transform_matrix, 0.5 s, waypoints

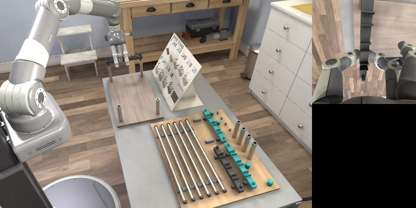R 631 380 172, -2 -12 -99, -35 -93 12, 15, tips 0 -20 175, 30 94 176, 0 18 177, -30 94 177. Base. Camera 49 -799 900, 45 62 -64, 81 -59 -1
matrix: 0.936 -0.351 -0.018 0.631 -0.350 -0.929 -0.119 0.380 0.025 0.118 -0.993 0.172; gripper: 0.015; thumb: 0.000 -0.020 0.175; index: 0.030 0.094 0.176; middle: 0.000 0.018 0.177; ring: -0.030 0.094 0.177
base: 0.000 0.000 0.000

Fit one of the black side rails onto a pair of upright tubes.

matrix: 0.939 -0.343 -0.009 0.633 -0.342 -0.932 -0.116 0.380 0.032 0.112 -0.993 0.150; gripper: 0.001; thumb: 0.000 0.000 0.166; middle: 0.000 -0.012 0.163
